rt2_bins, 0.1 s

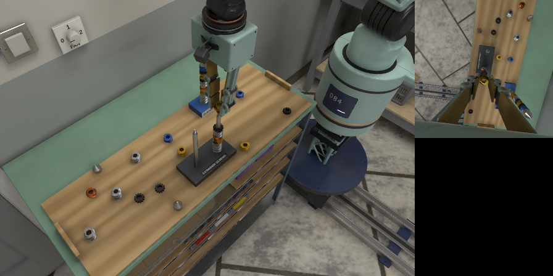R 721 -121 245, 0 0 -100, 0 -100 0, 28. Camera 1145 269 858, -42 -43 -80, -72 69 0

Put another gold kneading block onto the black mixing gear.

0 128 128 122 129 129 126 225
